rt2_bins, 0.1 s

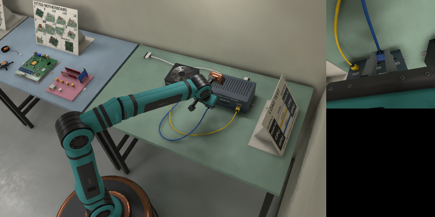R 774 -63 81, 29 8 -95, -30 95 -1, 19. Base. Camera 200 -759 1227, 27 57 -78, 80 -58 -15

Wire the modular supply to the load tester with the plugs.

0 131 132 123 128 129 131 254 128 128 128
